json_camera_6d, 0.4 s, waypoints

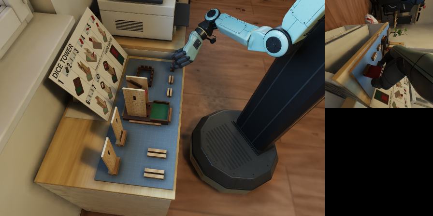R 58 -230 1043, -77 28 58, -11 83 -55, 30, tips 20 21 149, 20 89 150, 8 52 89, -13 48 80. Base. Camera 1527, 3 -55 -83
{"arm": {"position": [0.058, -0.230, 1.043], "rotation": [0.631, 0.487, 0.604, -0.112, 0.828, -0.550], "gripper": 0.030, "thumb": [0.020, 0.021, 0.149], "index": [0.020, 0.089, 0.150], "middle": [0.008, 0.052, 0.089], "ring": [-0.013, 0.048, 0.080]}, "base": [0.000, 0.000, 0.000]}

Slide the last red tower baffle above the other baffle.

{"arm": {"position": [0.058, -0.230, 1.043], "rotation": [0.631, 0.487, 0.605, -0.112, 0.828, -0.550], "gripper": 0.013, "thumb": [0.020, 0.036, 0.146], "index": [0.022, 0.073, 0.147], "middle": [0.008, 0.052, 0.085], "ring": [-0.013, 0.048, 0.076]}, "base": [0.000, 0.000, 0.000]}
